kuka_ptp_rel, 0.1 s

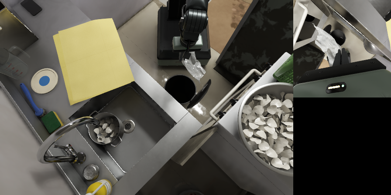R joints 8 137 -3 -93 -13, 686 -108 903, -6 -4 -100, 7 -100 4, 2. Torso joints 659. Camera 1112 -203 1643, -30 -8 -95, -3 100 -8

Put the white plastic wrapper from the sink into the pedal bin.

PTP_REL {A1 -0.80, A2 -9.3, A3 -1.86, A4 -1.74, A5 2.02}
GRIP(0.7)
